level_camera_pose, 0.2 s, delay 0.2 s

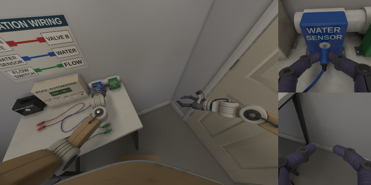R 278 499 370, -53 56 64, 77 0 64, 28, tips 0 -23 146, 0 22 146. L -309 535 477, -37 50 78, 91 0 42, 8, tips 0 12 146, 0 -12 146. Base. Head 0 49. Camera 591, 0 75 66, 100 0 0
R570625343447556564577500564028t500500500i500500500 L423634369463550578591500542008t500500500i500500500 B500500500 E500500

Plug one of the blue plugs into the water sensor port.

L421634372463550578591500542000t500483492i500526487
